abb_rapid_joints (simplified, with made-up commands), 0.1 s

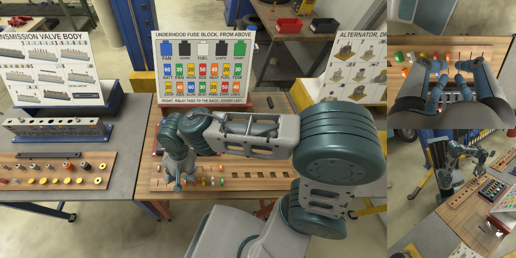R joints 10 -107 17 104 0 59 22, 179 345 90, 0 1 -100, 26 96 1, 29, tips 0 -24 157, 24 0 157, 0 23 157, -24 0 157. Torso joints 574. Base. Head 29 54. Camera 3 198 676, 51 28 -81, 48 -88 0
MoveAbsJ [9.9,-106.9,16.9,103.7,0.4,59.1,21.9], v10, fine, tool0;
g_MoveTo 28.5;
Set_thumb [0.0,-24.2,157.5];
Set_index [23.6,0.0,157.1];
Set_middle [0.0,23.4,157.2];
Set_ring [-23.6,0.0,157.1];
Set_torso [574.1];
Set_base [0.0,0.0,0.0];
Set_head [29.0,54.5];

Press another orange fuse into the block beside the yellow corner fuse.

MoveAbsJ [12.2,-110.1,17.3,106.6,-0.3,56.1,23.4], v200, fine, tool0;
Set_thumb [0.0,-23.2,156.7];
Set_index [24.0,0.0,157.3];
Set_middle [0.0,23.8,157.4];
Set_ring [-24.0,0.0,157.3];
